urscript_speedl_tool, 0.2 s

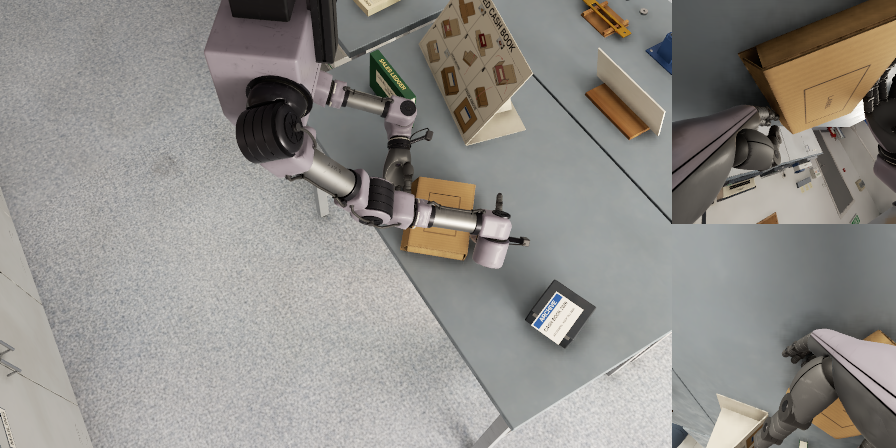R 357 1506 833, 20 10 97, 0 99 -10, 96, tips 15 -13 123, 26 105 124, 5 106 125, -16 106 121, -39 101 104. L 126 1477 876, 10 -36 -93, 17 -91 37, 35, tips 25 -83 93, 28 -128 111, 5 -137 117, -19 -136 106, -44 -122 85. Base. Camera 1581, -4 88 47, 100 5 0

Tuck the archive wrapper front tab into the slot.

speedl(in_tool([-0.010, 0.004, 0.003, 0.00, 0.00, 0.00]), a=5) # right
rq_move(0) # right
set_thumb([0.000, 0.000, 0.000]) # right
set_index([0.000, 0.000, 0.000]) # right
set_middle([0.000, 0.000, 0.000]) # right
set_ring([0.000, 0.000, 0.000]) # right
set_little([0.000, 0.000, 0.000]) # right
speedl(in_tool([0.020, -0.006, 0.004, 0.00, 0.00, 0.00]), a=5) # left
rq_move(152) # left
set_thumb([0.000, 0.000, 0.000]) # left
set_index([0.000, 0.000, 0.000]) # left
set_middle([0.000, 0.000, 0.000]) # left
set_ring([0.000, 0.000, 0.000]) # left
set_little([0.000, 0.000, 0.000]) # left
set_base([0.000, 0.000, 0.00])
